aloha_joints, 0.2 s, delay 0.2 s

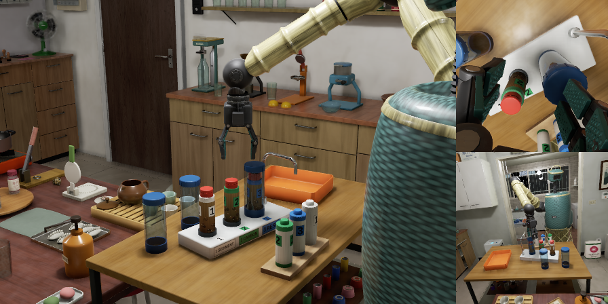R joints 136 16 34 98 138 57 84, 763 -81 1127, 0 0 -100, -65 -76 0, 72. Torso joints 710. Base. Camera -454 936 1616, 74 -60 -29, -63 -78 -1
[2.372, 0.285, 0.596, 1.705, 2.414, 0.987, 1.458, 0.65, 0.710, 0.000, 0.000, 0.000]

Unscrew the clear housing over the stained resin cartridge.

[2.490, 0.222, 0.417, 1.790, 2.589, 0.879, 2.031, 0.65, 0.711, 0.000, 0.000, 0.000]
